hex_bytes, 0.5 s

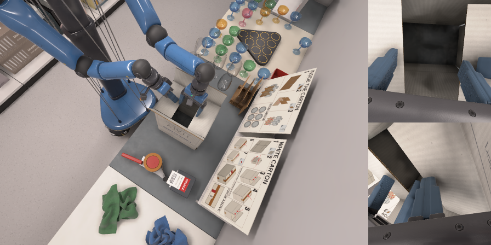R 13 770 379, 61 76 -21, -50 58 65, 0. L 85 772 339, -16 96 -22, -79 1 61, 94. Base. Camera 1105, 7 94 32, 100 -7 0

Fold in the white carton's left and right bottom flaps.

8808AE53C7CF794770FF37C57FE7F585C806692000800800800
